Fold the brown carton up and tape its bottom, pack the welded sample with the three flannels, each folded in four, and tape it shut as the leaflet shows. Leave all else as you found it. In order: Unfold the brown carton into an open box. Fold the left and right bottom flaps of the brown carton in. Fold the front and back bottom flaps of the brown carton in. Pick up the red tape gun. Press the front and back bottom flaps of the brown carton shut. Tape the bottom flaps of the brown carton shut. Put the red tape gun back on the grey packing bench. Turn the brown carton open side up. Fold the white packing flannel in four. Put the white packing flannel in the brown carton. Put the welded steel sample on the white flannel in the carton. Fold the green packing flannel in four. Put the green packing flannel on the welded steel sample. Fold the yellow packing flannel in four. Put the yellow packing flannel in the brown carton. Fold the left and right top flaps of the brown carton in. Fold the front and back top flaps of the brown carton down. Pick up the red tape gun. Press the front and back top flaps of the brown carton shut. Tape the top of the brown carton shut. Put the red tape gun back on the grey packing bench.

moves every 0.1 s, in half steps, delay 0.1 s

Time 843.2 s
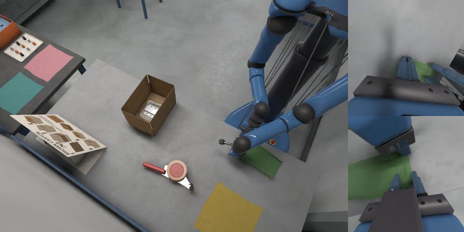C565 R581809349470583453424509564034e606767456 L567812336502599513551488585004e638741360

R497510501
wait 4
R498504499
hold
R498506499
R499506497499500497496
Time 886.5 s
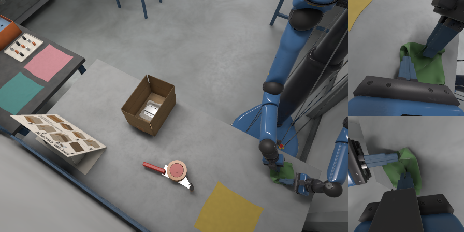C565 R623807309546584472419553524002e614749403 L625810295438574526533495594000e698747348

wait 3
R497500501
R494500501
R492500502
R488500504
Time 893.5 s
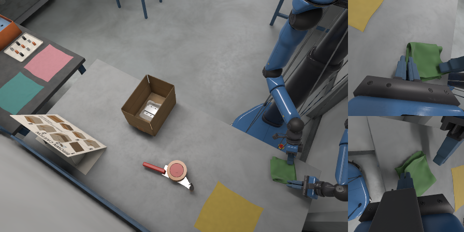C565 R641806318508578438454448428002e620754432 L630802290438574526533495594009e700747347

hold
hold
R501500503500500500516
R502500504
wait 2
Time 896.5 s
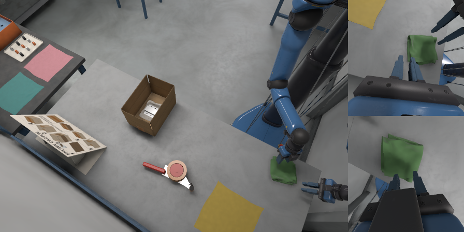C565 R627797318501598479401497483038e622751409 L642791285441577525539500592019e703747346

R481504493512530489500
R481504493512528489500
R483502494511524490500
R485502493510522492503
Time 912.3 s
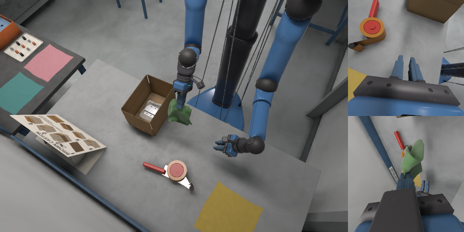C565 R494727364484580442549558566004e509733458 L538773333441577524538499593019e595730396

B505442501
B505445500
B505448500
B504453501
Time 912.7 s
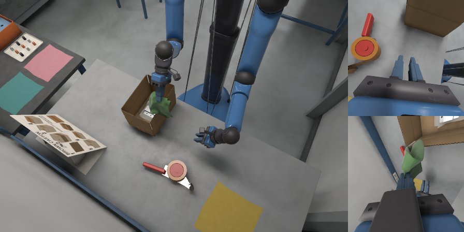C565 R467727376484580442548558566004e485733469 L511773345441577524538499593019e571730406

B503458501
B503462500
B503467500
B503472500
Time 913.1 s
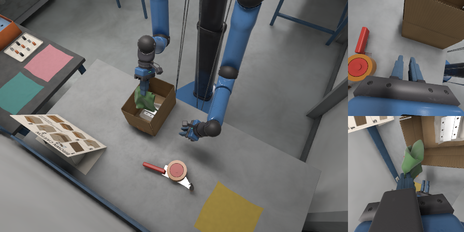C565 R449727384484580442548558566004e467733477 L493773353441577524538500593019e553730415

B502477500
B501482500
B501488500
B501494500
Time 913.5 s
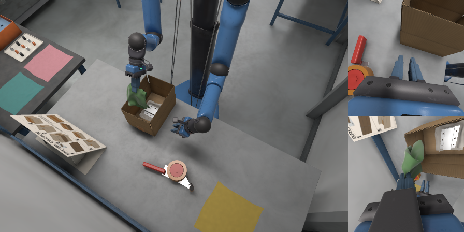C565 R439727388484580442548558566004e457733481 L483773357441577524538499593019e544730419

hold
hold
hold
hold
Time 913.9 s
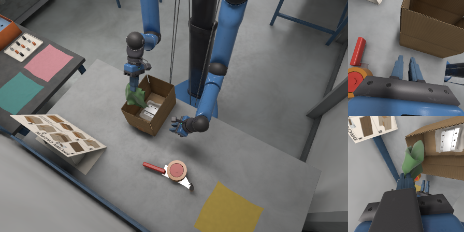C565 R438727389484580442548558566004e456733482 L482773358441577524538500593019e542730420

hold
hold
hold
hold
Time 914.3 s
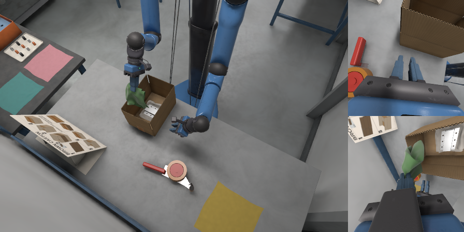C565 R438727389484580442548558566004e456733482 L482773358441577524538500593019e542730419

hold
R504506500
R506514501
R508520503503500499500
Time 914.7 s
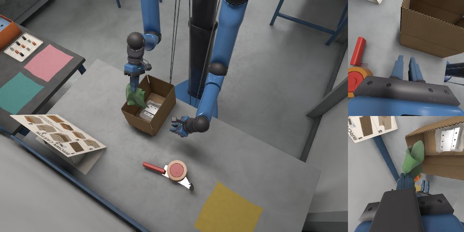C565 R438728389484580442548558566004e456734482 L482773358441577524538499593019e542730420

R512526503504500498500
R517536503
R518540502504500498500
R517540503504500498500
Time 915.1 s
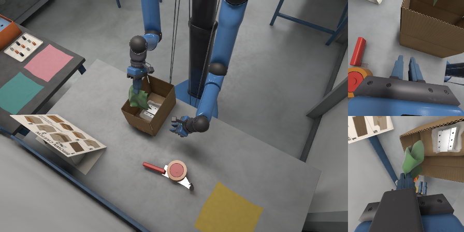C565 R441734389485581443549556567004e457734486 L482773358441577524538500593019e542730420

R514542504504500498500
R508544503507500497500
R504544500508498495500
R502544501508498495500
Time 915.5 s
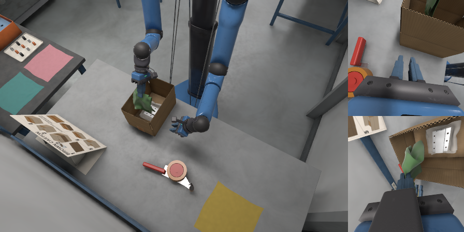C565 R444742390486583446550553569004e458735489 L482773358441577524538500593019e542730419

R500544500508498495500
R500544500508498495500
R499542497508498495500
R498542496508498495500
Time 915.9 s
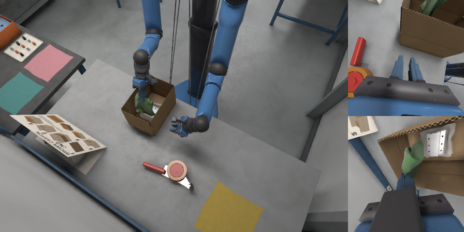C565 R444753389490587451550547573004e457735490 L482773358441577524538500593019e542730420

R496544495508500495500
R497544493509500494500
R495542492509498494500
R495542492508498495500
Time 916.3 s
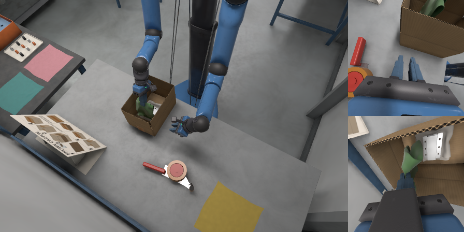C565 R444764388494590458552539576004e457735489 L482773358441577524538500593019e542730420

R495542492509498496500
R496542495509498496500
R496542495508498495500
R498542496508498495500
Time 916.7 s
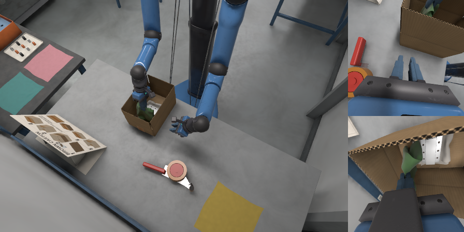C565 R443772387498593463551533579004e456734485 L482773358441577524538500593019e542730420

R500540500508498495500
R507538511508500495500
R512532522505500496500
R517528529505498496500
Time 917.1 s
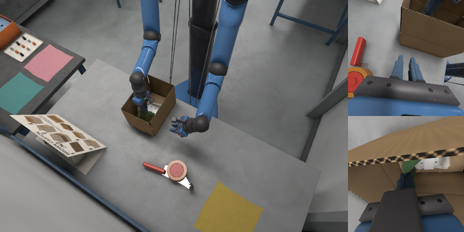C565 R443783387502595470552525582004e455734483 L482773358441577524538499593019e542730420

R520524536507498497500
R520524536507498497500
R519526533507498497500
R519526530508498495500
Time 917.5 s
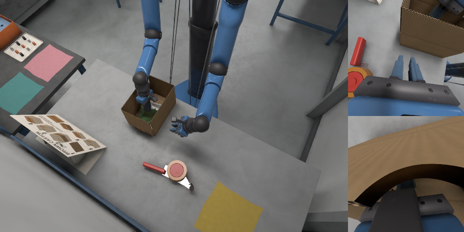C565 R446788393504596473551521583004e456735488 L482773358441577524538500593019e542730420

R518528532509500494500
R518530532510498495500
R517530529510498495500
R515528528510498495500
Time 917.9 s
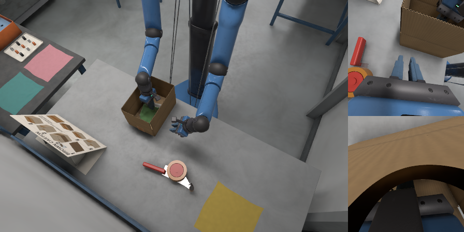C565 R451795401509598480551513585004e457735492 L482773358441577524538499593019e542730420

R513522525510498495500
R510518518508498495500
R507512511505498496500
R503506507
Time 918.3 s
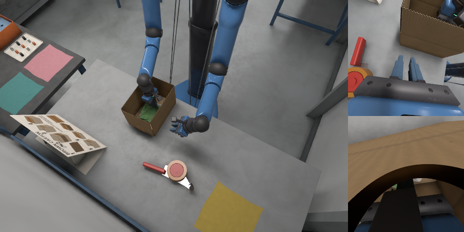C565 R454801406513598487550505587004e457735493 L482773358441577524538500593019e542730420

R501502503501500498490
hold
hold
hold
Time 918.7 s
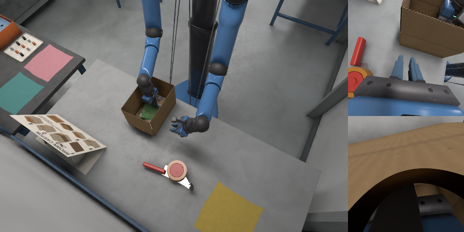C565 R454802407514598489550503587004e457735493 L482773358441577524538500593019e542730420

hold
hold
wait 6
R502502504499500502513
R503502507500500500527
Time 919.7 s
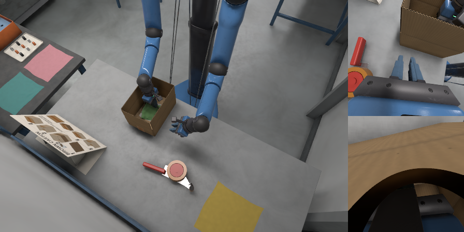C565 R454802407514598488550503587003e457735493 L482773358441577524538500593019e542730420

R505502508503500499500
R505500508503500499500
R503500507
R502498504
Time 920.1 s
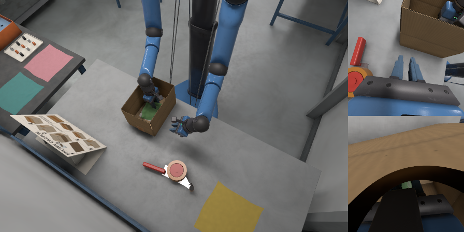C565 R455802409514598489550502587030e457736494 L482773358441577524538500593019e542730420

R502490501501500498500
R501480503
R501468503
R502458504
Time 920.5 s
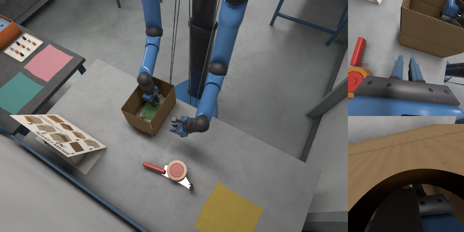C565 R455799409515598490550502587030e457736494 L482773358441577524538499593019e542730420

R499450494495500504500
R492444486490502508500
R491442485489504507500
R490442482487502506500
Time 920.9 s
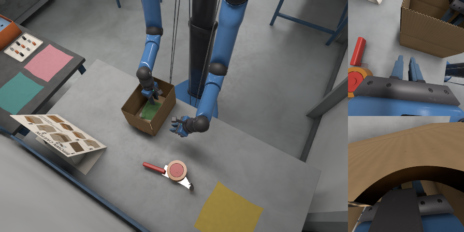C565 R454787407511598485550508586030e458736495 L482773358441577524538499593019e542730420

R490442482486502508500
R490440482486504508500
R490440482486504508500
R488442481488502509500
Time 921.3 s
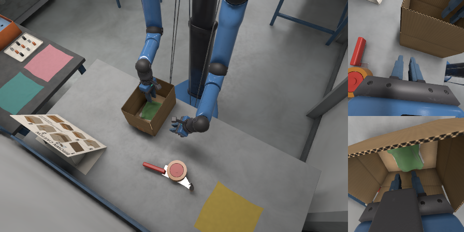C565 R452774404505596474552520583030e458736496 L482773358441577524538499593019e542730419

R488442481488502509500
R491440480486502508500
R490440482486502508500
R490442482486504508500
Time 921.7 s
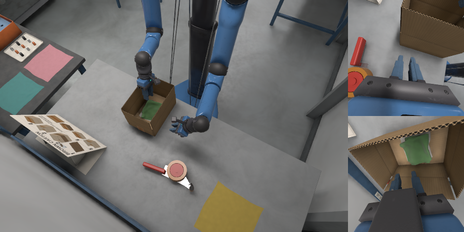C565 R450761399499593464551532580030e458736495 L482773358441577524538499593019e542730420

R491448485489504507500
R492454486490502505500
R495466490492502505500
R497478493495500504500
